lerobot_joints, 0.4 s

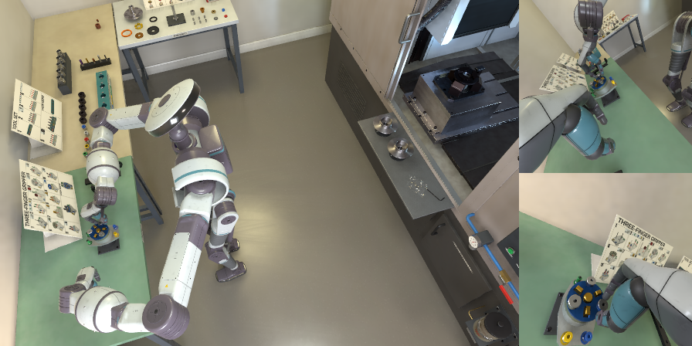R joints 73 32 -88 123 32 -104 106, 534 -6 154, 0 1 -100, 94 -35 -1, 15, tips 22 31 153, 23 78 155, 9 55 88. L joints 110 70 -122 106 126 -51 -70, 542 327 194, 1 0 -100, -6 100 0, 19, tips 22 -31 153, 23 -85 155, 9 -55 93. Torso joints 570. Base. Camera -76 993 1805, -11 -52 -84, -96 28 -5
{"right_j1.pos": 72.8, "right_j2.pos": 31.5, "right_j3.pos": -87.9, "right_j4.pos": 123.5, "right_j5.pos": 32.4, "right_j6.pos": -104.0, "right_j7.pos": 106.4, "right_grip.pos": 13, "right_thumb_x.pos": 22.0, "right_thumb_y.pos": 31.5, "right_thumb_z.pos": 153.4, "right_index_x.pos": 23.4, "right_index_y.pos": 78.5, "right_index_z.pos": 155.4, "right_middle_x.pos": 8.8, "right_middle_y.pos": 55.0, "right_middle_z.pos": 87.5, "left_j1.pos": 109.6, "left_j2.pos": 70.0, "left_j3.pos": -121.6, "left_j4.pos": 105.9, "left_j5.pos": 125.8, "left_j6.pos": -51.5, "left_j7.pos": -70.4, "left_grip.pos": 16, "left_thumb_x.pos": 21.9, "left_thumb_y.pos": -30.5, "left_thumb_z.pos": 153.5, "left_index_x.pos": 22.6, "left_index_y.pos": -85.3, "left_index_z.pos": 154.6, "left_middle_x.pos": 8.7, "left_middle_y.pos": -54.6, "left_middle_z.pos": 92.6, "t1.pos": 569.8, "forward.pos": 0.0, "left.pos": 0.0, "turn_left.pos": 0.0}

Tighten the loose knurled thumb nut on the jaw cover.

{"right_j1.pos": 72.8, "right_j2.pos": 31.5, "right_j3.pos": -87.8, "right_j4.pos": 123.4, "right_j5.pos": 32.4, "right_j6.pos": -104.0, "right_j7.pos": 106.4, "right_grip.pos": 1, "right_thumb_x.pos": 2.8, "right_thumb_y.pos": 41.2, "right_thumb_z.pos": 153.5, "right_index_x.pos": 41.8, "right_index_y.pos": 68.5, "right_index_z.pos": 155.5, "right_middle_x.pos": 8.8, "right_middle_y.pos": 55.0, "right_middle_z.pos": 86.8, "left_j1.pos": 109.6, "left_j2.pos": 70.0, "left_j3.pos": -121.6, "left_j4.pos": 105.8, "left_j5.pos": 125.8, "left_j6.pos": -51.5, "left_j7.pos": -70.5, "left_grip.pos": 16, "left_thumb_x.pos": 22.2, "left_thumb_y.pos": -30.9, "left_thumb_z.pos": 153.4, "left_index_x.pos": 22.4, "left_index_y.pos": -85.1, "left_index_z.pos": 154.5, "left_middle_x.pos": 8.6, "left_middle_y.pos": -54.7, "left_middle_z.pos": 92.9, "t1.pos": 569.7, "forward.pos": 0.1, "left.pos": 0.1, "turn_left.pos": 0.0}
